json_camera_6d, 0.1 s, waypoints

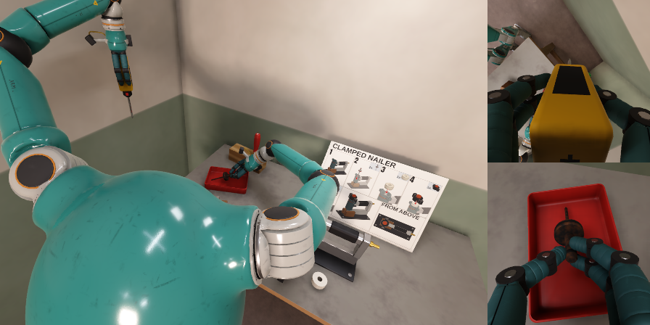R -47 53 1058, -72 47 51, 18 -58 80, 2, tips 0 -10 145, 12 9 146, -12 8 147. L -403 -286 791, -10 79 60, -34 -60 73, 36, tips 0 28 145, 12 -25 146, -12 -25 147. Base. Camera 754, 8 -79 -61
{"right": {"position": [-0.047, 0.053, 1.058], "rotation": [-0.669, -0.667, -0.329, 0.184, -0.578, 0.795], "gripper": 0.002, "thumb": [0.000, -0.010, 0.145], "index": [0.012, 0.009, 0.146], "middle": [-0.012, 0.008, 0.147]}, "left": {"position": [-0.403, -0.286, 0.791], "rotation": [-0.936, 0.135, -0.326, -0.339, -0.595, 0.728], "gripper": 0.036, "thumb": [0.000, 0.028, 0.145], "index": [0.012, -0.025, 0.146], "middle": [-0.012, -0.025, 0.147]}, "base": [0.000, 0.000, 0.000]}

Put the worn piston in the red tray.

{"right": {"position": [-0.039, 0.070, 1.066], "rotation": [-0.672, -0.664, -0.328, 0.183, -0.578, 0.796], "gripper": 0.000, "thumb": [0.000, -0.004, 0.142], "index": [0.012, 0.004, 0.144], "middle": [-0.012, 0.002, 0.144]}, "left": {"position": [-0.403, -0.286, 0.790], "rotation": [-0.934, 0.149, -0.325, -0.346, -0.600, 0.721], "gripper": 0.021, "thumb": [0.000, 0.004, 0.137], "index": [0.012, -0.005, 0.140], "middle": [-0.012, -0.007, 0.141]}, "base": [0.000, 0.000, 0.000]}
